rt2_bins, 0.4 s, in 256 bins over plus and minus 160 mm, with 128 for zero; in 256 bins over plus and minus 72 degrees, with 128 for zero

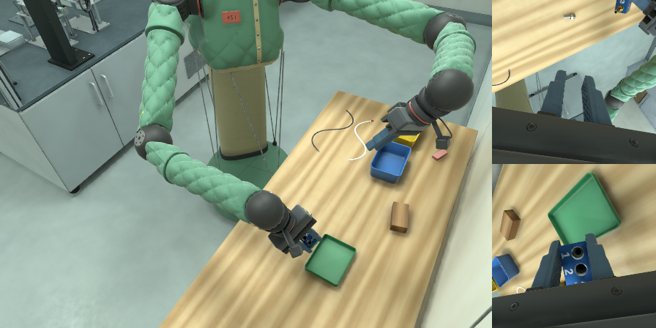R 976 -8 111, 6 57 -82, 32 -79 -53, 30. L 864 181 308, -22 -53 -82, 28 -84 47, 22. Camera 1456 -233 967, -68 10 -73, 22 97 -7

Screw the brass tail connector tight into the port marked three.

0 138 152 111 109 106 134 254 127 130 128 128 128 128 205
